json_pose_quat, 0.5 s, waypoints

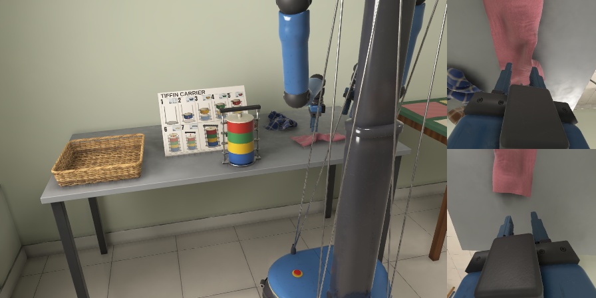R 423 -238 107, -3 22 -98, 98 21 2, 40. L 394 -40 69, 0 0 -100, -95 31 0, 40. Base. Camera -1108 702 715, 89 -17 -42, -21 -98 -4
{"right": {"position": [0.423, -0.238, 0.107], "rotation": [0.079, -0.624, -0.774, -0.077], "gripper": 0.040}, "left": {"position": [0.394, -0.040, 0.069], "rotation": [0.001, 0.588, -0.809, -0.001], "gripper": 0.040}, "base": [0.000, 0.000, 0.000]}

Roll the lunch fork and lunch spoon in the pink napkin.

{"right": {"position": [0.426, -0.199, 0.095], "rotation": [0.047, -0.382, -0.922, -0.050]}, "left": {"position": [0.412, -0.010, 0.072], "rotation": [0.003, 0.325, -0.946, -0.001]}}
